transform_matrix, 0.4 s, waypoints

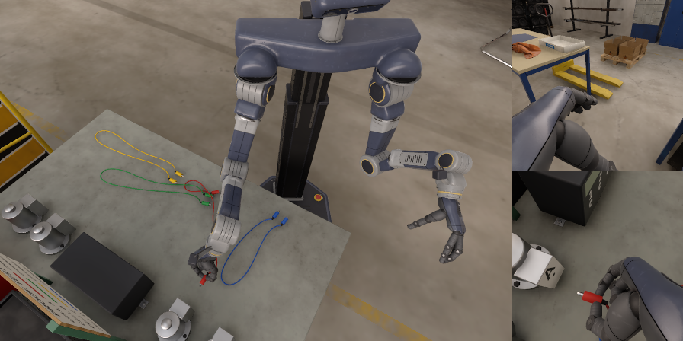R 574 -364 890, 55 13 -83, -46 -78 -42, 2, tips 18 34 106, 19 57 108, 6 45 62, -10 44 55, -22 42 51. L 512 275 1037, 37 -52 -77, -89 -43 -14, 96, tips 15 12 123, 21 -106 124, 4 -106 125, -13 -107 122, -28 -104 102. Base. Camera 818 -221 1838, -57 1 -82, 1 100 1
right matrix: 0.700 -0.458 0.549 0.574 -0.611 -0.782 0.126 -0.364 0.371 -0.423 -0.826 0.890; gripper: 0.002; thumb: 0.018 0.034 0.106; index: 0.019 0.057 0.108; middle: 0.006 0.045 0.062; ring: -0.010 0.044 0.055; little: -0.022 0.042 0.051
left matrix: 0.257 -0.894 0.368 0.512 -0.743 -0.426 -0.516 0.275 0.618 -0.141 -0.773 1.037; gripper: 0.096; thumb: 0.015 0.012 0.123; index: 0.021 -0.106 0.124; middle: 0.004 -0.106 0.125; ring: -0.013 -0.107 0.122; little: -0.028 -0.104 0.102
base: 0.000 0.000 0.000

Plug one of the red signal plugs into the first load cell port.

right matrix: 0.699 -0.457 0.550 0.572 -0.610 -0.782 0.126 -0.362 0.373 -0.423 -0.825 0.892; gripper: 0.000; thumb: 0.019 0.044 0.102; index: 0.020 0.048 0.103; little: -0.021 0.041 0.051
left matrix: 0.256 -0.894 0.369 0.510 -0.742 -0.426 -0.517 0.277 0.619 -0.142 -0.772 1.037
base: -0.001 0.000 0.001
